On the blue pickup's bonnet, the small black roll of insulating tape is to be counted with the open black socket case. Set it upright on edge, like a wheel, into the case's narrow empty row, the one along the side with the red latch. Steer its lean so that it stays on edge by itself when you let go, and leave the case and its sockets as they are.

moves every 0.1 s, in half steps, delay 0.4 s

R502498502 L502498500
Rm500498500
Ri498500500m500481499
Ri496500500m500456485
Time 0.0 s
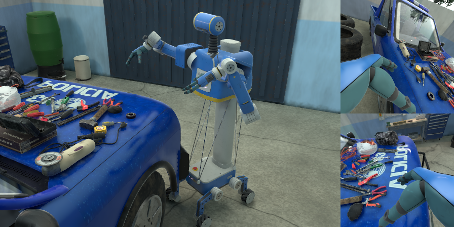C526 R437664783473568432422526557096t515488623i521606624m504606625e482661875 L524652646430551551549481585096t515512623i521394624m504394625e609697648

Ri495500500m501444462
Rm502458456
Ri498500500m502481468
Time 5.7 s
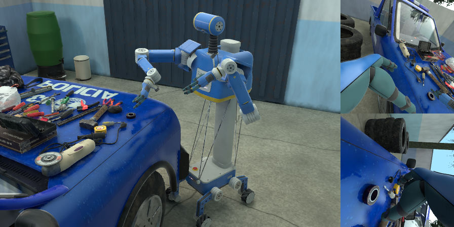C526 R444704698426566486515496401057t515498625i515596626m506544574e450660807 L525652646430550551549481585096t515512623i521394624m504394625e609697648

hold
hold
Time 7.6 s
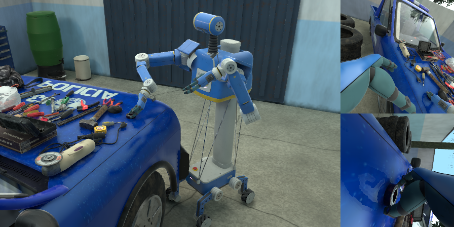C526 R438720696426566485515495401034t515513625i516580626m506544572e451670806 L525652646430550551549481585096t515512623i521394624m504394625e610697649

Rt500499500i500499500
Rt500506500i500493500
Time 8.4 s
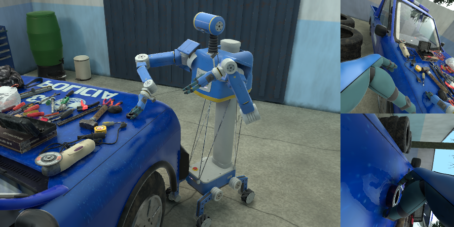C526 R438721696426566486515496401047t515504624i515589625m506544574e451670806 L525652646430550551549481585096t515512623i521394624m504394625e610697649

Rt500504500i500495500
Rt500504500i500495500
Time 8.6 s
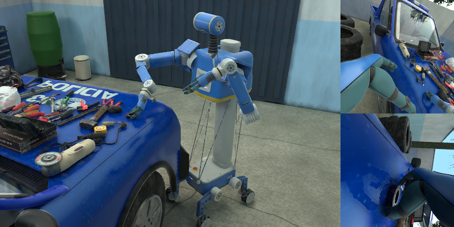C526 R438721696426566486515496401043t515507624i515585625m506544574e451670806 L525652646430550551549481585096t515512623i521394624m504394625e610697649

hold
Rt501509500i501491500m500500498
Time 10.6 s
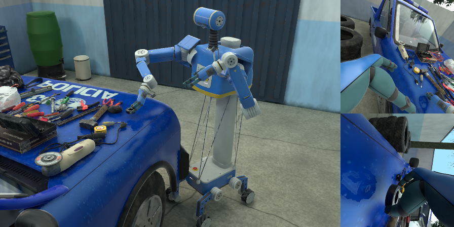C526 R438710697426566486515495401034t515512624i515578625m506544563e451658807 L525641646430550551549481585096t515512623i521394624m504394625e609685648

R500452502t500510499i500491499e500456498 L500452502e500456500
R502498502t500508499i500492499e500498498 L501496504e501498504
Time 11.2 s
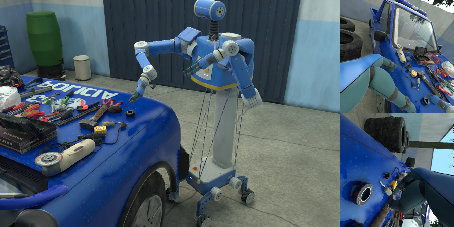C526 R438695696426566485515495401005t516532622i517558623m506545563e451646806 L525627646430550551549481585096t515512623i521394624m504394625e609673648

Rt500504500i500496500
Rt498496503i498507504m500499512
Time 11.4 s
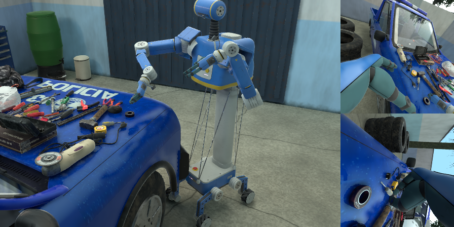C526 R438699697427566486515496401000t516535622i517555622m506545563e451649806 L525630646431550551549481585096t515512623i521394624m504394625e610675648

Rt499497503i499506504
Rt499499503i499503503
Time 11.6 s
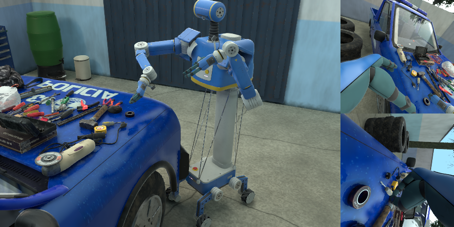C526 R438699696426566486515496401000t517539621i517552621m506545563e451648807 L525630646431551551549481585096t515512623i521394624m504394625e609675648

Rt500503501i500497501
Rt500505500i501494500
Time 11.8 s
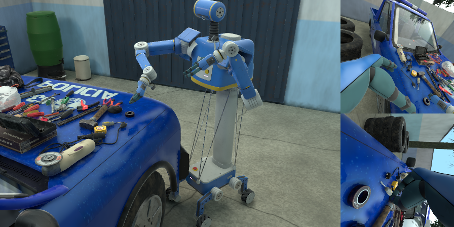C526 R438698697426566486515495401000t516539622i517552622m506545563e451648807 L525630646430550551549481585096t515512623i521394624m504394625e609675648

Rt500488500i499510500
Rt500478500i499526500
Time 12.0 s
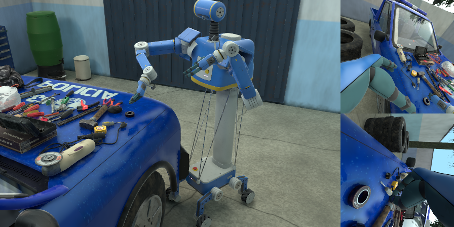C526 R438698697426566486515495401000t515537623i516557625m506543572e451648807 L525630646430550551549481585096t515512623i521394624m504394625e609675648

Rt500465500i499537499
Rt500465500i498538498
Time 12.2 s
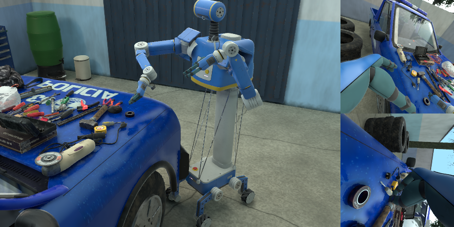C526 R438699696426566486515496401000t515537625i516556626m506544574e451648807 L525630646430550551549481585096t515512623i521394624m504394625e609675648

Rt500472499i500527497
Ri501515498
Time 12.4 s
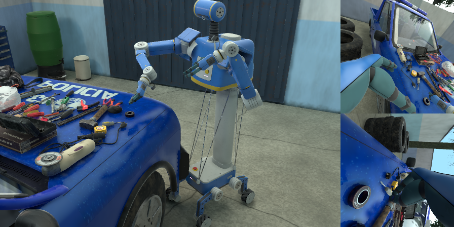C526 R438699696426566486515496401002t515534625i516558626m506544575e451648807 L525630646430550551549481585096t515512623i521394624m504394625e609675648

Rt500490498i501506499
Ri500503499
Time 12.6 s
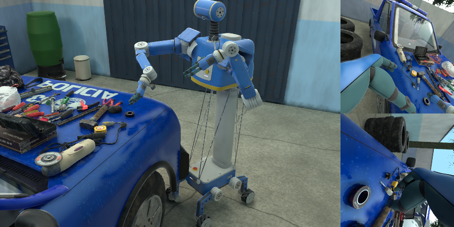C526 R438699697426566486515496401035t515513625i515584626m506544575e451648807 L525630646430550551549481585096t515512623i521394624m504394625e609675648

Ri500501500
R499506506t500512501i500489502
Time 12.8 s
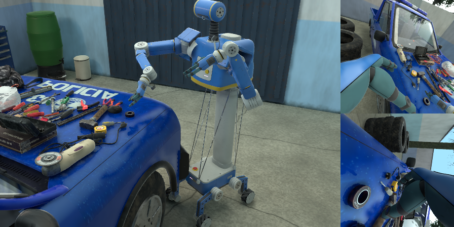C526 R438699696426566486515496401063t515495625i514601625m506544575e451648807 L525630646430550551549481585096t515512623i521394624m504394625e609675648

R496524511t500508501i500488501
R494544517t500507501i500493501
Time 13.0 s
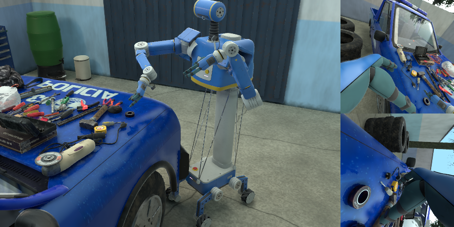C526 R438699696426566486515496401070t515490624i515605624m506544575e451648807 L525630646430550551549481585096t515512623i521394624m504394625e609675648

R492556519t500505500i500497500
R492560519i500498500m500500499
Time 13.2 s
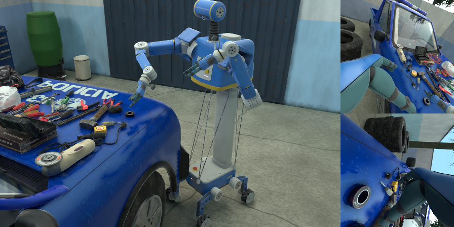C526 R438699696426566486515495401070t515489623i515604624m506544575e451649807 L525630646430550551549481585096t515512623i521394624m504394625e609675648

R494558517i500498500
R497550516t500504500i500495500
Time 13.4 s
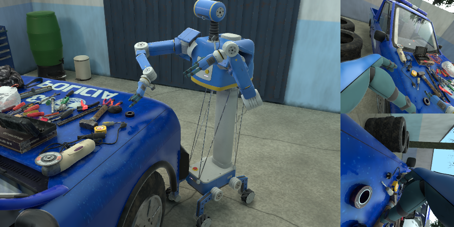C526 R438701697426566486515496401058t515497624i515596626m506544575e451650807 L525630646430550551549481585096t515512623i521394624m504394625e609675648

R498542512t499500500i500500499
R498532508t500499500i500501500
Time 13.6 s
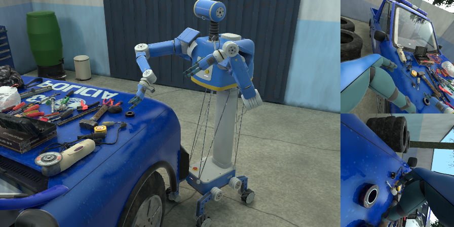C526 R437708699426566486515496401054t515499625i515594626m506544575e451656809 L525630646430550551549481585096t515512623i521394624m504394625e609675648

R499522506
R499512504
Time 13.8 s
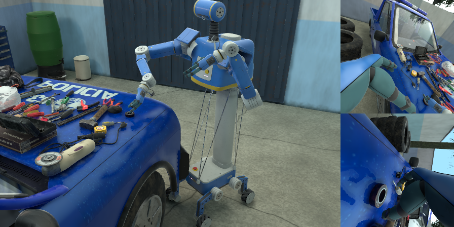C526 R436713700426566486515496401052t515501625i515592626m506544574e452658810 L525630646431551551549481585096t515512623i521394624m504394625e609675648

R502504502
hold
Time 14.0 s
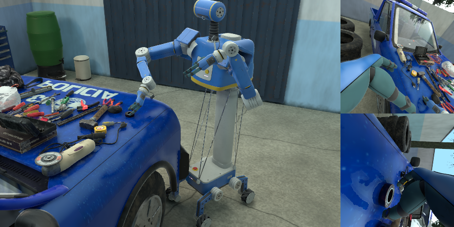C526 R436719701426566486515495401050t515502625i515590625m506544574e453662810 L525630646430550551549481585096t515512623i521394624m504394625e609675648

hold
Rt500504500i500496500
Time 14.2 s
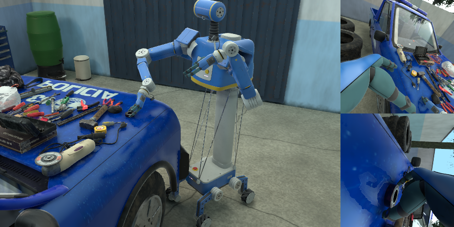C526 R435721702426566486515496401052t515501625i515592626m506544574e453663811 L525630646430550551549481585096t515512623i521394624m504394625e609675648

hold
Rt500504500i500496500
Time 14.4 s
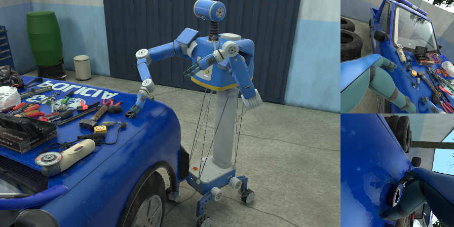C526 R435721702426566486515496401052t515501625i515592626m506544574e453663810 L525630646430551551549481585096t515512623i521394624m504394625e609675648

Rt500504500i500496500
Rt500504500i500496500
Rt500504500i500496500
Rt500504500i500496500
Rt500504500i500496500
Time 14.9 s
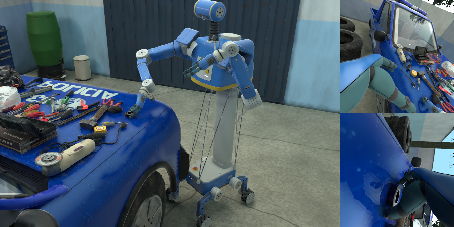C526 R436721702426566486515496401044t515506624i515586626m506544574e453663810 L525630646430550551549481585096t515512623i521394624m504394625e609675648

Rt500504500i500496500
Rt500504500i500495500
Ri500495500
Ri500497500
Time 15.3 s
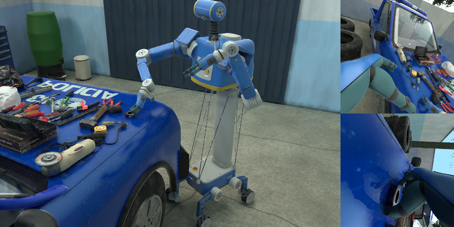C526 R436721702426566486515496401038t515510624i515582626m506544574e453663810 L525630646430550551549481585096t515512623i521394624m504394625e609675648

Rt501508499i501492499m500500498
Rt501514498i501486498m500500497
Rt501515498i501485498m500500497
Rt501517498i501483497m500500497
Rt501517498m500500497
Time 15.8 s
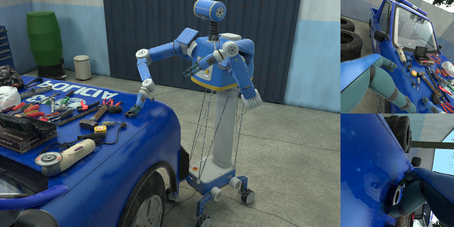C526 R436721702426566486515496401035t515512624i515580626m506544573e453663810 L525630646430550551549481585096t515512623i521394624m504394625e609675648

Rm500500497
Rm500500497
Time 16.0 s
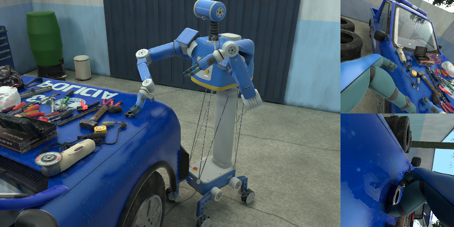C526 R436721702426566486515496401034t515512624i515579625m506544571e453663810 L525630646430550551549481585096t515512623i521394624m504394625e609675648

hold
R500494502m500500497e498492498 L501494504
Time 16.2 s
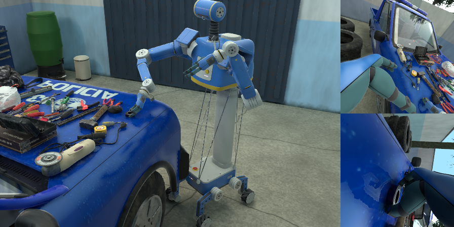C526 R436721702426566486515496401034t515512624i515579625m506544569e453663810 L525630646430550551549481585096t515512623i521394624m504394625e609675648

R500486502e498484498 L501486504e498490500
R499472504m500500497e498472498 L502474502e498476500
R501460504e500462500 L502460502e498464500
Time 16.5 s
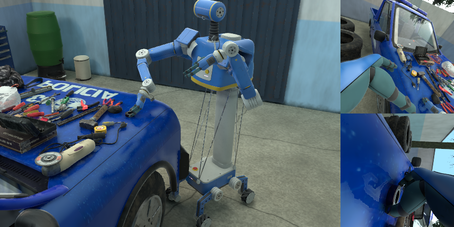C526 R436721702426566486515496401034t515512624i514579625m506544567e453663810 L525630646430550551549481585096t515512623i521394624m504394625e609675648

R504448503e500454500 L501448504e498452498
R504440503i502484498m500501499e498448500 L501440506e497444495
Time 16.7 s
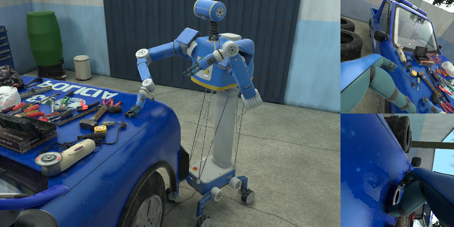C526 R435721702426566486515496401034t515512624i514579625m506544565e453662810 L525629646430550551549481585096t515512623i521394624m504394625e609674648

R502444502e498450500 L501444504e496448497
R500448502e500452500 L501448504e498452498
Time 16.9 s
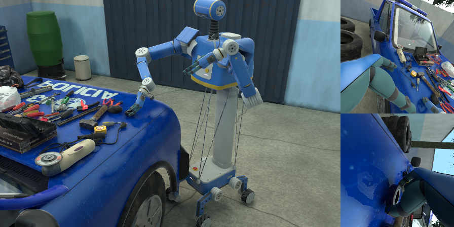C526 R435717702426566486515496401034t515512624i514579625m506544564e453658810 L525625645431550551549481585096t515512623i521394624m504394625e609670648

R500456502e500458498 L501456504e500458500
R502456502e500460498 L501456504e498458500
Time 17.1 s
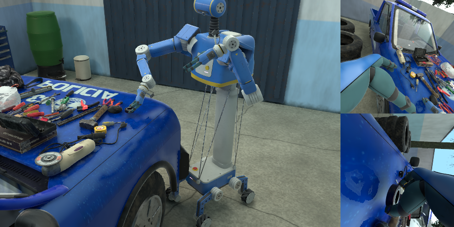C526 R436711702426566485515495401034t515512624i515579625m506544563e453653810 L525620646430550551549481585096t515512623i521394624m504394625e609665647

R501458504e500460498 L501456504e498460502
R501454504e500456500 L501452504e498456500
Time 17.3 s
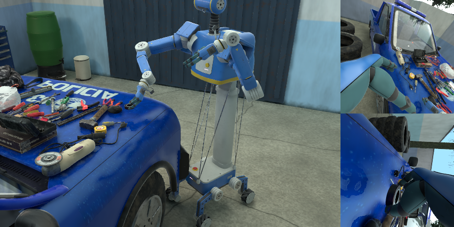C526 R436706702426566485515495401034t515512624i515579625m506545563e453648810 L525614646430550551549481585096t515512623i521394624m504394625e609660647

R501456504e500458498 L501456504e500458500
R502456502e500460498 L501456504e500460500
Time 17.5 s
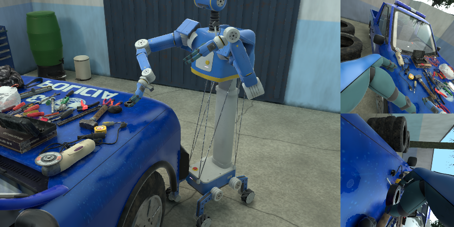C526 R435702701426566486515496401034t515512624i515579625m506545563e452643810 L525610646431551551549481585096t515512623i521394624m504394625e609655647

R502454502e500458498 L501456504e498458500
R500456502e500458498 L502456502e498460500
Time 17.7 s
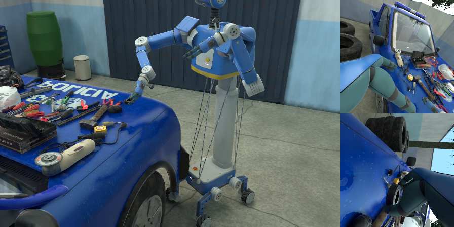C526 R435699702426566486515496401034t515512624i515579625m506545563e453641810 L525607646431550551549481585096t515512623i521394624m504394625e609653647

R499456504e500460498 L502456502e498460500
R501456504e500460498 L501456504e500458500
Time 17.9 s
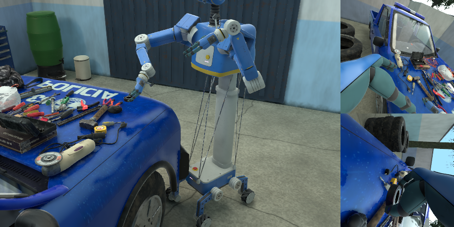C526 R436693702426566486515496401034t515512624i515579625m506545563e453635810 L525601646431551551549481585096t515512623i521394624m504394625e609647647

R502458502e500460498 L501458504e500460502
R502466502e503464496 L501466504e501466504
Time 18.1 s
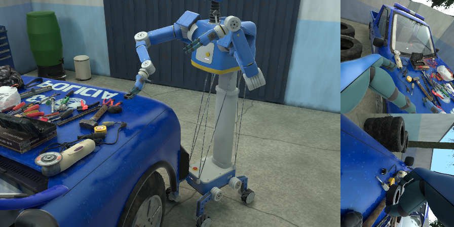C526 R435689702426566486515495401034t515512624i515579625m506545563e453630810 L525597646431551551549481585096t515512623i521394624m504394625e609642647

R501480504e503478496 L501480504e501480504
hold
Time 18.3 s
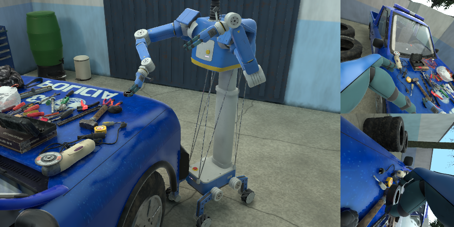C526 R435685702426566486515496401034t515512624i515579625m506545563e453628810 L525594646430550551549481585096t515512623i521394624m504394625e609640647

hold
hold
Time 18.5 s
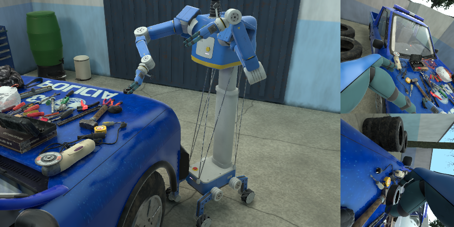C526 R435681701426566486515496401034t515512624i515579625m506545563e453622810 L525589646431551551549481585096t515512623i521394624m504394625e609635647

hold
hold
